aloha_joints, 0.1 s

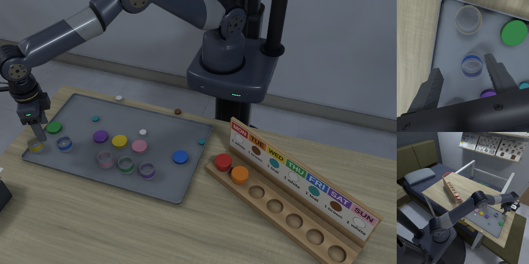R joints 34 63 36 1 81 -157, 591 -360 106, 1 1 -100, -84 -54 -1, 58. Torso joints 505. Base. Camera 1118 302 871, -63 -24 -74, -34 94 -1
[0.599, 1.104, 0.621, 0.009, 1.413, -2.737, 0.53, 0.505, 0.000, 0.000, 0.000]

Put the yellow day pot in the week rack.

[0.646, 1.243, 0.415, 0.007, 1.476, -2.783, 0.53, 0.505, 0.000, 0.000, 0.000]
